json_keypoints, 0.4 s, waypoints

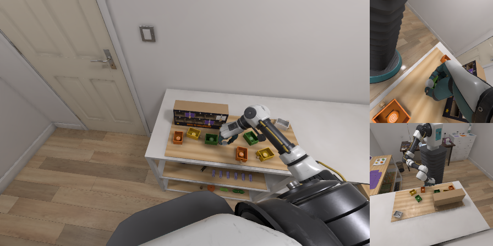R 358 -340 103, -1 -1 -100, 24 97 -1, 11, tips 15 29 124, 16 66 125, 6 44 67, -10 41 60, -21 40 54. Base. Camera 62 -28 745, 59 -19 -78, -31 -95 0
{"arm": {"points": [358.7, -339.6, 223.1, 354.4, -355.0, 103.2, 361.7, -325.4, 103.0], "thumb": [15.2, 29.1, 124.2], "index": [15.5, 65.8, 125.2], "middle": [6.5, 43.5, 66.6], "ring": [-9.6, 41.2, 59.9], "little": [-21.3, 40.2, 54.4]}, "base": [0.0, 0.0, 0.000]}

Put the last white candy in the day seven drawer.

{"arm": {"points": [358.6, -339.6, 223.0, 355.7, -349.9, 103.0, 360.4, -330.5, 102.9], "thumb": [15.4, 33.9, 123.2], "index": [16.1, 60.9, 124.1], "middle": [6.4, 43.5, 66.6], "ring": [-9.6, 41.4, 59.6], "little": [-20.5, 40.2, 55.1]}, "base": [-22.6, -47.3, 0.045]}
